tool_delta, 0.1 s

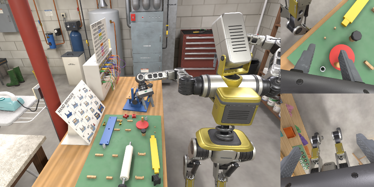R 577 472 1169, 0 100 0, 100 0 -10, 110. L 37 684 987, 28 81 -52, -88 1 -47, 47. Base. Camera 833, -2 50 86, 100 4 0

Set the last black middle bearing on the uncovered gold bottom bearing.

R500500500 L517510520511500485500 B500500500
